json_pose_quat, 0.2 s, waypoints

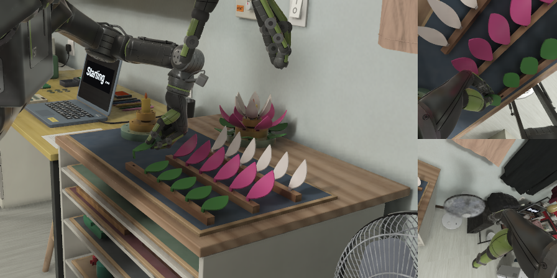R 423 -379 386, 0 -1 -100, 100 0 0, 96, tips 15 -12 123, 21 106 124, 4 106 125, -13 107 122, -28 104 102. L 312 230 75, -75 -32 -58, -53 -23 82, 0, tips 14 -40 124, 24 -51 125, 6 -53 124, -10 -40 60, -21 -39 54. Base. Camera 334 -1085 493, 9 95 -29, 100 -8 4
{"right": {"position": [0.423, -0.379, 0.386], "rotation": [0.003, 0.707, 0.707, -0.002], "gripper": 0.096, "thumb": [0.015, -0.012, 0.123], "index": [0.021, 0.106, 0.124], "middle": [0.004, 0.106, 0.125], "ring": [-0.013, 0.107, 0.122], "little": [-0.028, 0.104, 0.102]}, "left": {"position": [0.312, 0.230, 0.075], "rotation": [0.383, 0.742, -0.488, -0.252], "gripper": 0.000, "thumb": [0.014, -0.040, 0.124], "index": [0.024, -0.051, 0.125], "middle": [0.006, -0.053, 0.124], "ring": [-0.010, -0.040, 0.060], "little": [-0.021, -0.039, 0.054]}, "base": [0.000, 0.000, 0.000]}

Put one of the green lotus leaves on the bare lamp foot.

{"right": {"position": [0.422, -0.380, 0.386], "rotation": [0.004, 0.707, 0.707, -0.002]}, "left": {"position": [0.306, 0.243, 0.078], "rotation": [0.360, 0.696, -0.553, -0.282], "thumb": [0.017, -0.057, 0.117], "index": [0.022, -0.043, 0.123], "middle": [0.006, -0.047, 0.121], "ring": [-0.010, -0.041, 0.057], "little": [-0.021, -0.041, 0.052]}}
